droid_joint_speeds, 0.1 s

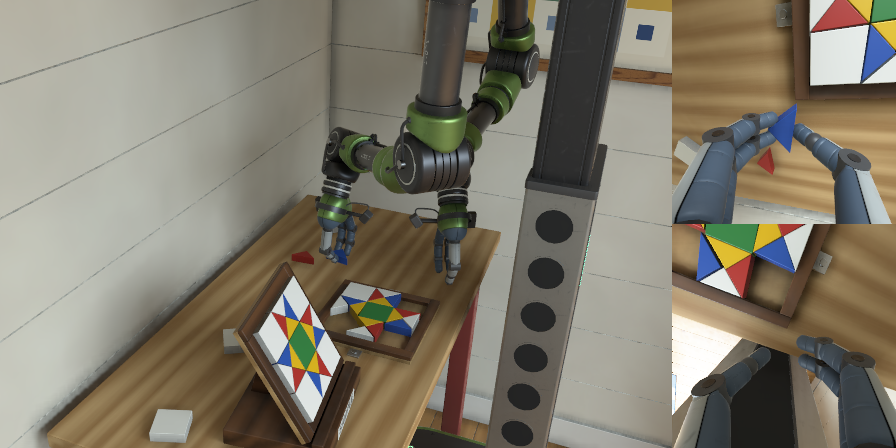R joints -80 -29 105 32 -46 127, 78 13 92, 0 0 -100, 45 -89 0, 29, tips 0 -24 146, 12 22 146, -12 23 146. L joints -46 -5 85 -23 -97 -53, 320 5 76, -3 -20 -98, 16 97 -20, 15, tips 0 17 145, 12 -15 147, -12 -15 147. Torso joints 841. Base. Camera -176 1320 846, 32 -84 -45, -93 -37 3

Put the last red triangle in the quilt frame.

[0.96, -0.05, 0.02, 0.31, -0.40, -0.76, 0.77, 0.000, 0.000, 0.000, 0.000, 0.000, 0.000, 0.000, 0.000, 0.000, 0.24, -0.30, 0.30, -0.02, 0.49, -0.82, 1.00, 0.000, 0.000, 0.000, 0.000, 0.000, 0.000, 0.000, 0.000, 0.000, 0.000, 0.000, 0.000, 0.00]
